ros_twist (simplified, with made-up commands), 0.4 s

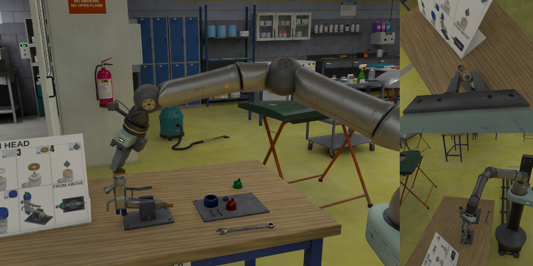R 781 -221 1039, 48 -14 -87, -26 -96 1, 28. Base. Camera 490 719 1383, 5 -96 -26, -100 -5 -2

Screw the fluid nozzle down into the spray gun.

twist: {linear: {x: 0.000, y: 0.001, z: 0.000}, angular: {x: 0.01, y: 0.00, z: 1.48}}
gripper: {position: 0.028}
cmd_vel: {linear: {x: 0.000, y: 0.000}, angular: {z: 0.000}}
